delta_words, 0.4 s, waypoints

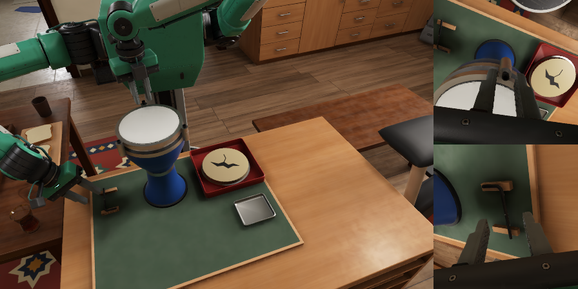R -399 683 538, 48 86 16, -82 51 -28, 43. L -222 450 689, 0 100 0, 86 0 50, 22. Base. Camera 753, -3 68 74, 100 4 0

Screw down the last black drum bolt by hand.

R right 0 L down 2 ccw 28 B500500500
